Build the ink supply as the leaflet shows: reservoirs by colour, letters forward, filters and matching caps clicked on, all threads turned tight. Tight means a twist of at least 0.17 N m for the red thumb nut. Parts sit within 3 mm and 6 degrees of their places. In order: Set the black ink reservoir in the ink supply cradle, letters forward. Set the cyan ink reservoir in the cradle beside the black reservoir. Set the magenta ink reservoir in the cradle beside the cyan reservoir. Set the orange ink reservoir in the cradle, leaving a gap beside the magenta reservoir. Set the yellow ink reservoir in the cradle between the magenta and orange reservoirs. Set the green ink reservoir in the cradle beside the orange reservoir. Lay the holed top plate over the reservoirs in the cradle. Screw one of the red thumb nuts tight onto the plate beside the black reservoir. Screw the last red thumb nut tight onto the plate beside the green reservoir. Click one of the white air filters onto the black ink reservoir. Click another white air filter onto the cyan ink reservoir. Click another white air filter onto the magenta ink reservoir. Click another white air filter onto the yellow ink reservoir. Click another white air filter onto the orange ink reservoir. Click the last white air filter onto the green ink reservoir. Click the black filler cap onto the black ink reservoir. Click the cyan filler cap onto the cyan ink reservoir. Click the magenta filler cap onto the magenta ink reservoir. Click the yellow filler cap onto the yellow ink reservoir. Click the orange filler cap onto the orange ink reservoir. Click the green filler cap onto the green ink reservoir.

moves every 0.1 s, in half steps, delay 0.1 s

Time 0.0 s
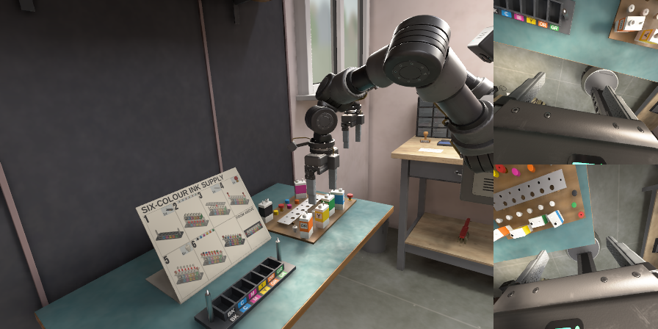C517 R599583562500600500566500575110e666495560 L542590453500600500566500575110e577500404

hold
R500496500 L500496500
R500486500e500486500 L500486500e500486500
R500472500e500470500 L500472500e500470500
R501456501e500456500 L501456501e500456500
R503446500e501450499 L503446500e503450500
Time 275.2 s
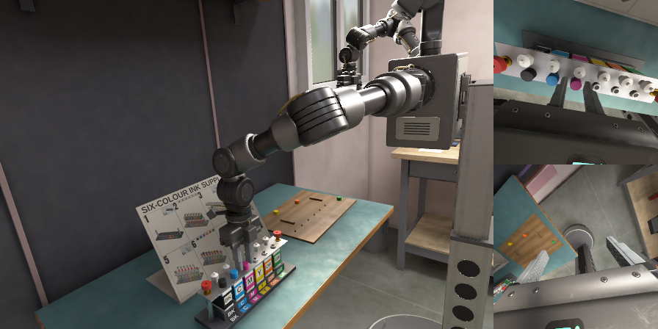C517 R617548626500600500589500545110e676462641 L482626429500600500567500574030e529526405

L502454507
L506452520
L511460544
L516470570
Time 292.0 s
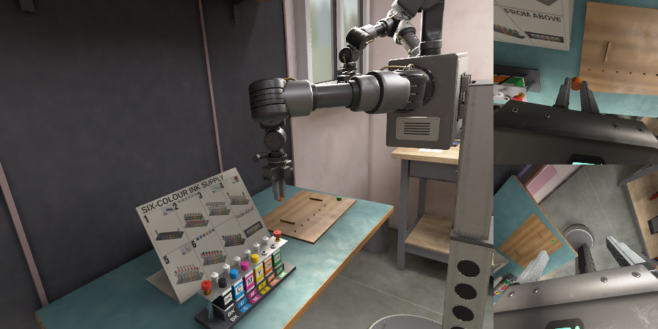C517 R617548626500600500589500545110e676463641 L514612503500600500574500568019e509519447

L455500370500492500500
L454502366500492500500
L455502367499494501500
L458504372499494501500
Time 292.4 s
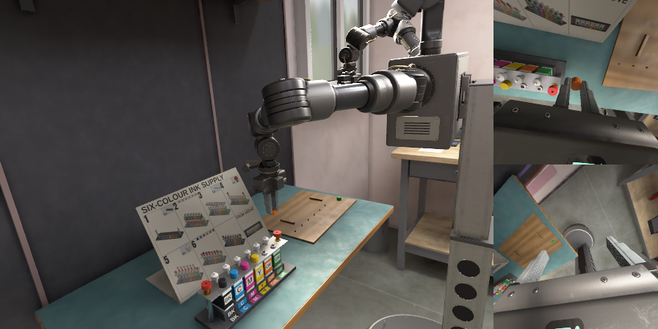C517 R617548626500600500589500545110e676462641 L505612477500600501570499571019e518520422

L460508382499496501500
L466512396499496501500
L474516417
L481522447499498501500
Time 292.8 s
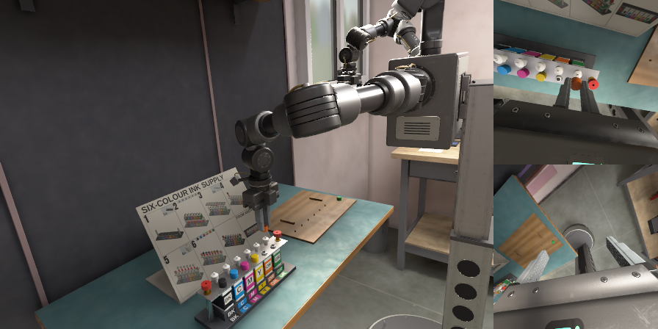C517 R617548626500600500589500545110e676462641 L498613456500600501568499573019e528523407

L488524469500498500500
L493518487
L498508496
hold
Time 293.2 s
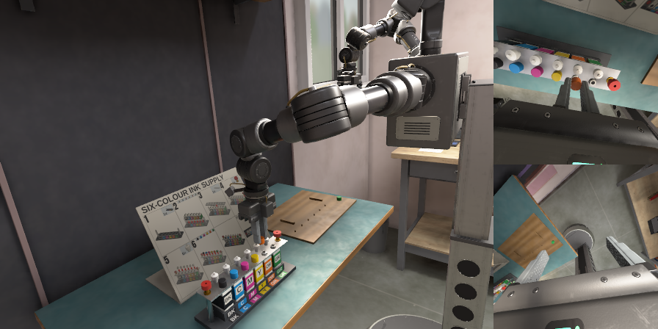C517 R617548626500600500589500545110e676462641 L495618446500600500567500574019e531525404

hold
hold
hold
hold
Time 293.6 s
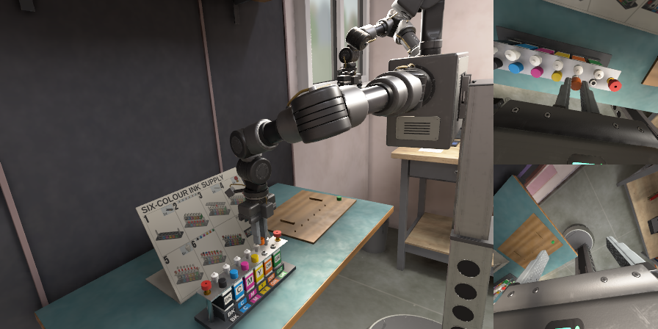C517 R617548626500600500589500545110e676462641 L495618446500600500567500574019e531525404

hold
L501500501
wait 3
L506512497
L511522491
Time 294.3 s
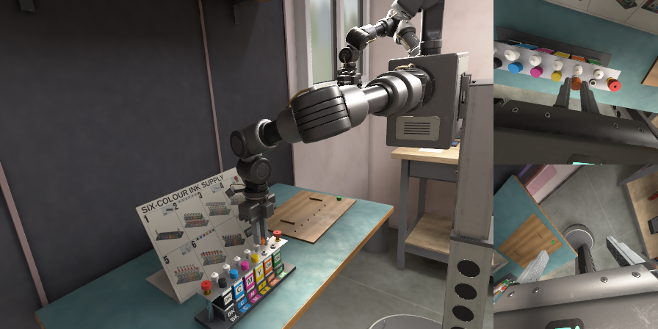C517 R617548626500600500589500545110e676462641 L495618446500600500567500574019e531525404

L510528490
L504526496
L500524500
L501524501
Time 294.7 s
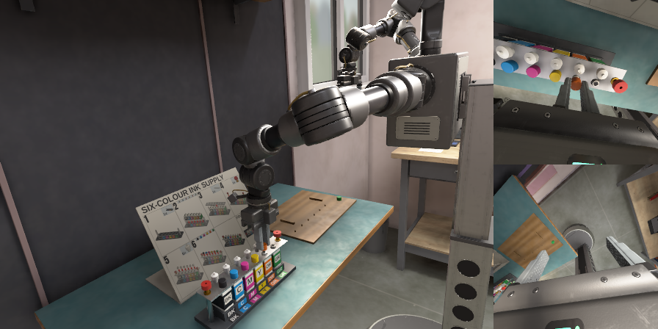C517 R617548626500600500589500545110e676462641 L496622445500600500567500574019e531526403

L500516500
hold
hold
hold
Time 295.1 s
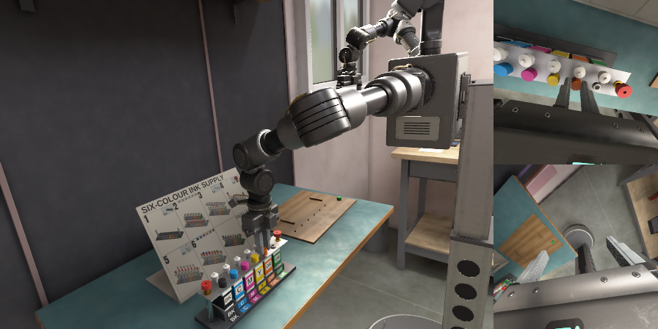C517 R617548626500600500589500545110e676462641 L496626445500600500567500574019e530526404

hold
L500510500
L500518500
L500524500
L500530500499500499500
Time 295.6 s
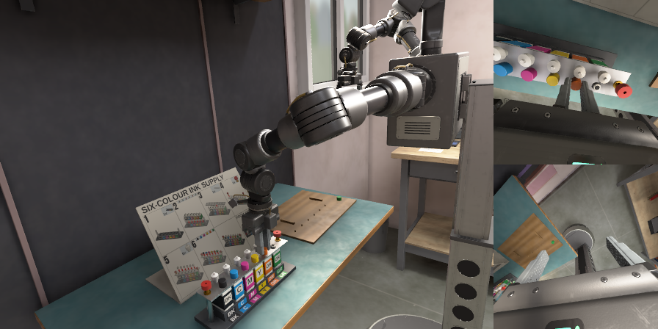C517 R618548626500600500589500545110e676462641 L496626445499600500567500574019e530526404

L499530499
L499528499
L499520499
L499510499
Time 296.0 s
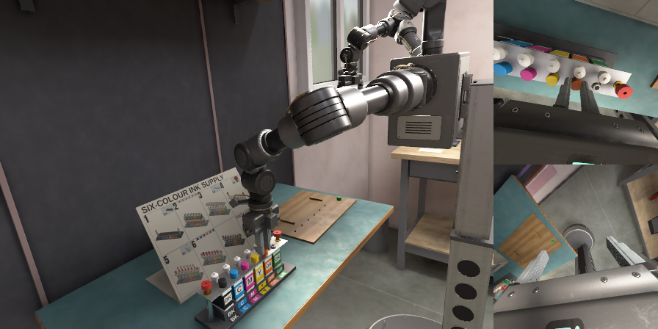C517 R618548627500600500589500545110e676462641 L496626445499600499567501574019e530527405

L499502499
L499496499
L500494500
hold
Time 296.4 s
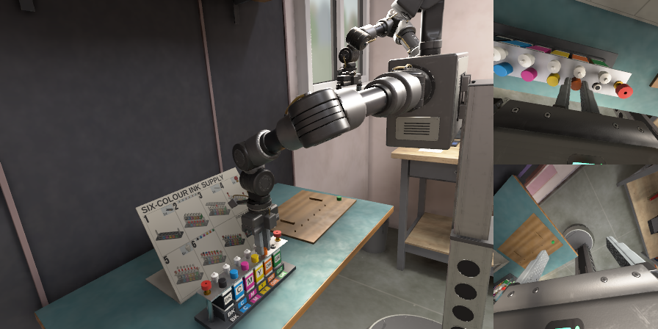C517 R617548626500600500589500545110e676462641 L496626445500600500567500574019e530527405

hold
L501498501500500500511
hold
hold
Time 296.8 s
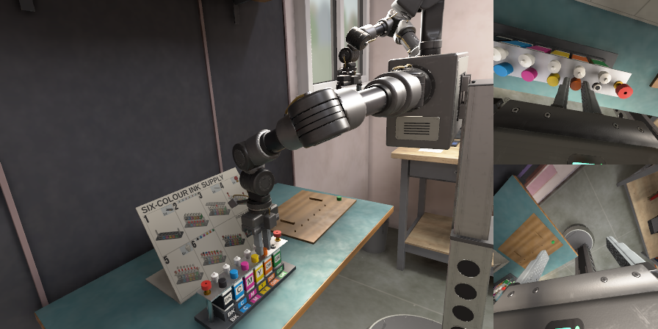C517 R617548626500600500589500545110e676462641 L496626445500600500567500574029e530527405

L500494500
L500478500
L501462501
L509456511500502500500
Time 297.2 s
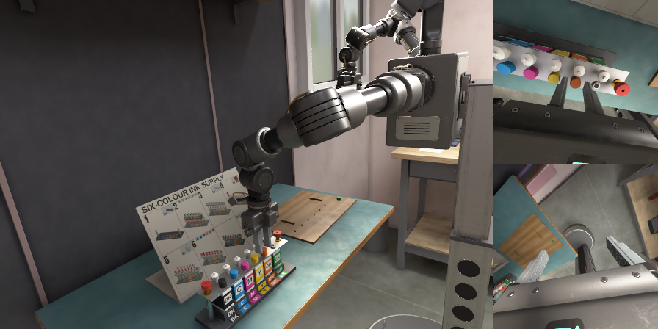C517 R617548626500600500589500545110e676462641 L496623445500600500567500574030e530526404

L519462526500504500503
L535470553500506500500
Re500502500 L550478575500508500500e479486525
L564484593500512500500e466484539
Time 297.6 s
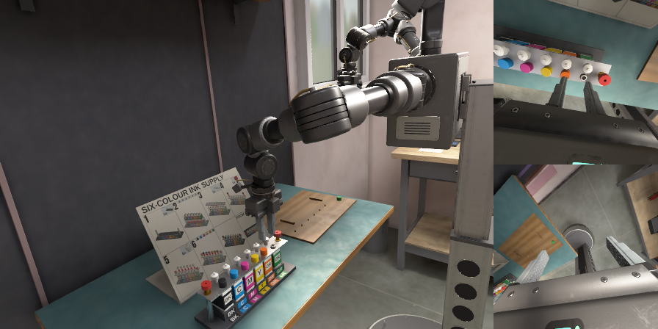C517 R617548626500600500589500545110e676462641 L501616451500600500569500572033e531525404

L570488604500514500500e455484556
L577494608501516499500e450488574
L578496612501516499500
L581498615501518499503
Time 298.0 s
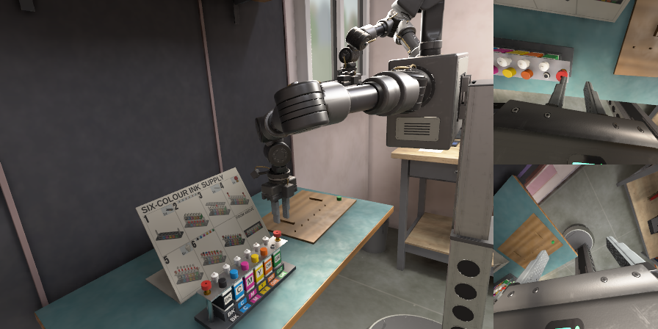C517 R617548626500600500589500545110e676463641 L515614471500600500576500565033e523522414

L581500615499518499500
L580502617499520499500
L580500617501520499500e457498660
L583500616501522499500e468496668
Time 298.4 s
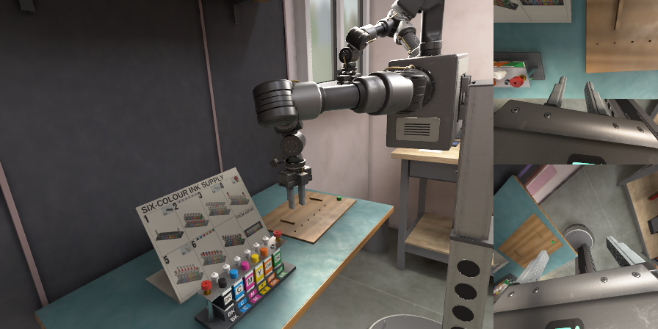C517 R617548626500600500589500545110e676463640 L530614493500600499583501556036e511521439

L583498616501522499500e482498673
L583500619501522499500e497502676
L581500618501520499500e514488675
L580498617500520500500e532476679
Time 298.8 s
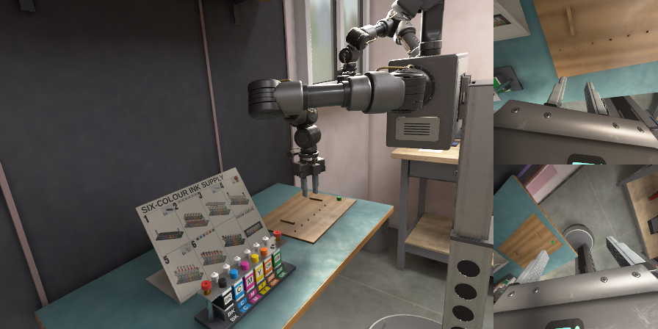C517 R617548626500600500589500545110e676463641 L546614516500600500590500543036e508521472

L580500617500522500500e546480670
L583500616500522500500
L583502614501520499500
L580502614501520499500
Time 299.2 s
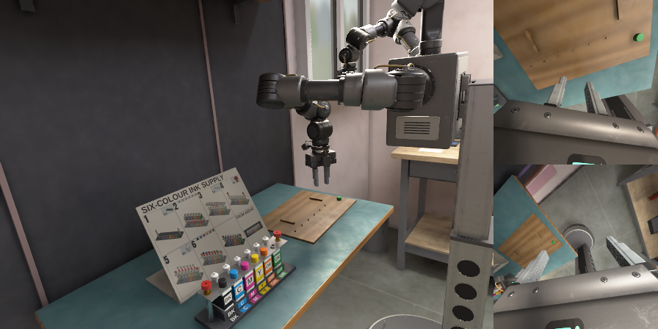C517 R617548626500600500589500545110e676462641 L562614538500600499595500530036e516517505

L578506612501520499500
L578520612501520501500e582518611
L578538610501518501500e586528604
Re501500499 L569564598501516501500e580556584
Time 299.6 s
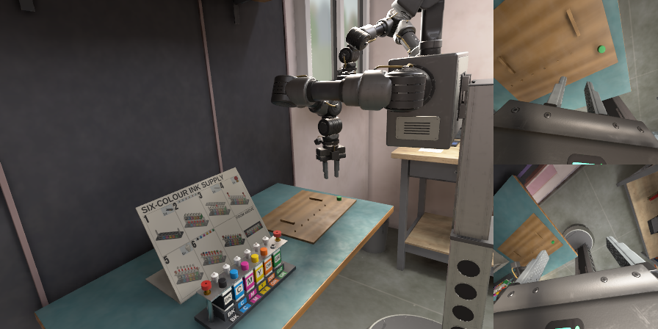C517 R617548626500600500589500545110e676462641 L577617560500600499599500517036e530520527

L555582582501514499500e570580560
L537596554501512499500e551582537
L519592532503510500500
L507576513501508501500
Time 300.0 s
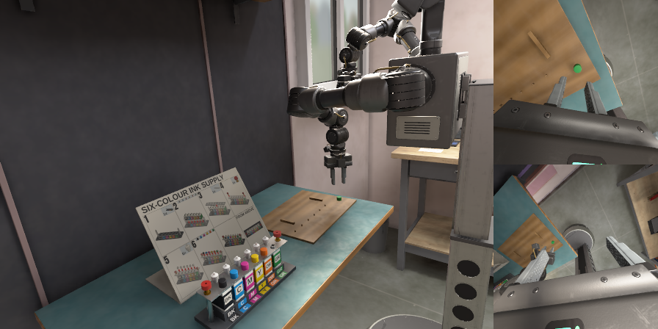C517 R617548627500600500589500545110e676462641 L588632574500600499600500508036e544533541

L502552504
L500530500
hold
L500502500
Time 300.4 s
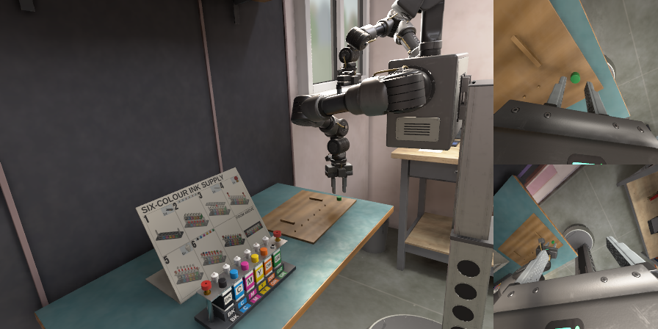C517 R617548626500600500589500545110e676463640 L588642575500600499600500505036e548541542

hold
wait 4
L500500497
hold
hold
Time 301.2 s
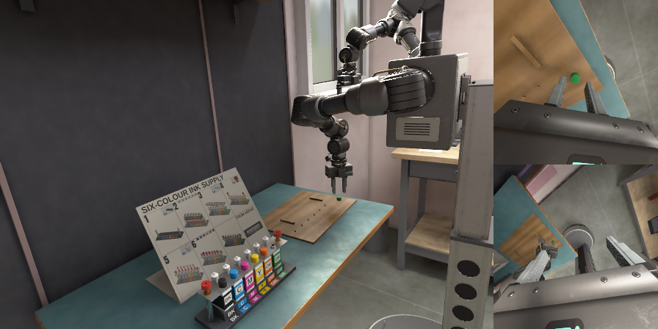C517 R617548626500600500589500545110e676463640 L588642575500600500600500505036e548541542

hold
L499514499e498520493
L499530499e498540487
L499538499e501544487
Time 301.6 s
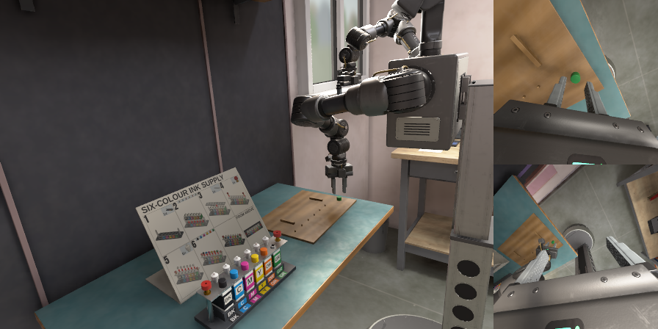C517 R617548626500600500589500545110e676463640 L588642575500600500600500505036e548542542

L499532499500500500495
L500518500
L500508500
hold
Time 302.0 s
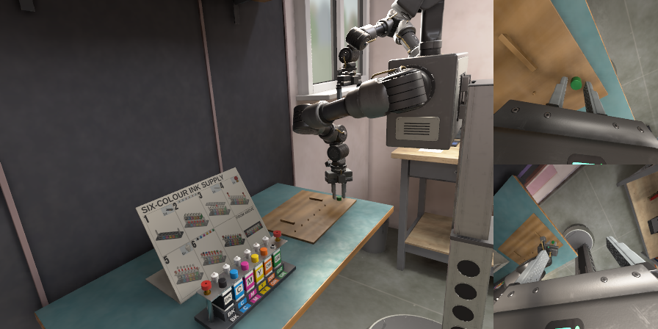C517 R617548626500600500589500545110e676462640 L588648575500600500600500505031e549549540

L501500499500500500478
hold
hold
hold
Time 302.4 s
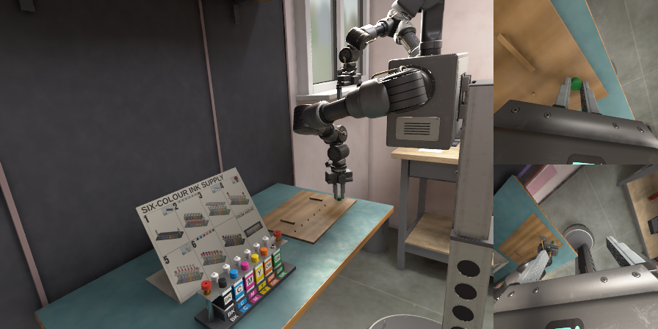C517 R617548626500600500589500545110e676462640 L588649575500600500600500505019e549549540

L500496500
L499478499
L497452497500498500500
L494418492500494500500
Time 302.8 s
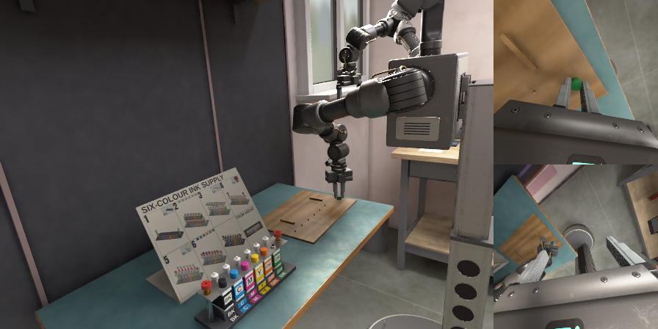C517 R617548626500600500589500545110e676462640 L588646575500600500600500506019e548548540

L490394485500490500500
L478384468500488500500e454404482
L463386449500486500500e448388470
Re499500501 L447404425499484499500e435400447
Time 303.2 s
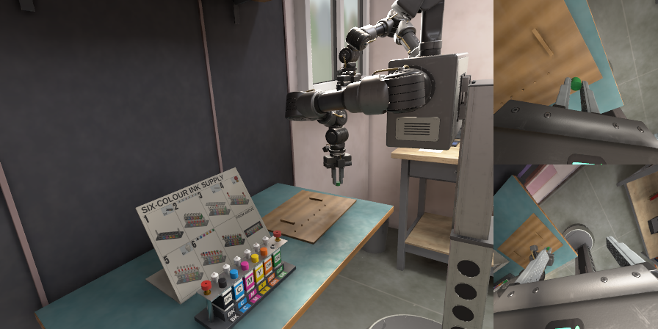C517 R617548626500600500589500545110e676463640 L586629572500600500599500511019e542536538

L436422407499482499500
L428452396499480499500e428438413
L422470388500480500500e432446403
L419486385497480500500e432466392
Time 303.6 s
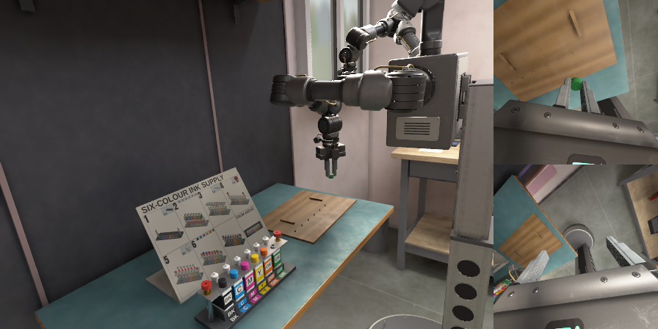C517 R617548626500600500589500545110e676463641 L573613554500600501597500524019e529519526

L422496385499480499500e434486380
L420498386499478499500e438494367
L422502385500478500500
L422502385499478501500
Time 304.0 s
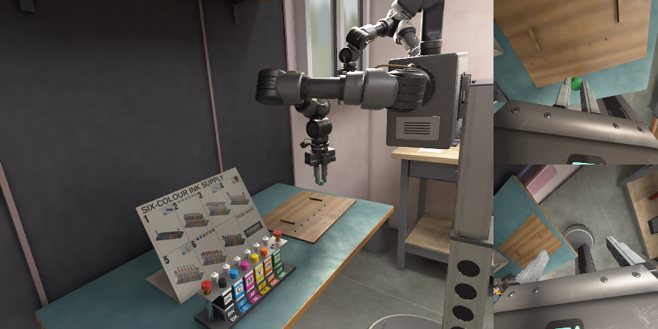C517 R617548626500600500589500545110e676462641 L557612532500600500593499537019e515514503

L420500386499478501500
L420500386500478500500
L422500388500478500500
L423500386500480500500
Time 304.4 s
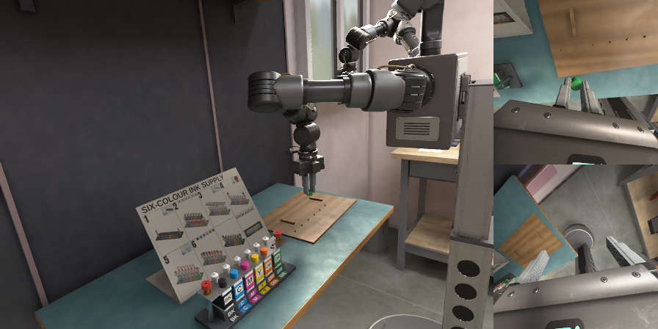C517 R617548626500600500589500545110e676463641 L542612510500600501586499550019e508515472

L422500388499480501500
L420500386499480501500
L422500388499480501500
L422500388500482500500
